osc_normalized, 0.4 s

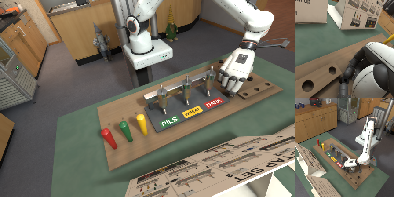R 682 235 7, 2 -3 -100, 47 -88 3, 6, tips 24 46 154, 25 86 156, 9 61 104, -14 57 93, -30 56 84. Base. Camera 1019 -261 518, -69 16 -70, 36 92 -14

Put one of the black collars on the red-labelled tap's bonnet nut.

[0.000, 0.000, 0.000, 0.000, 0.000, 0.000, 1.00, 0.002, 0.019, -0.002, 0.000, -0.013, -0.007, 0.001, 0.001, -0.029, 0.000, 0.000, -0.029, 0.003, 0.008, -0.022, 0.000, 0.000, 0.000]
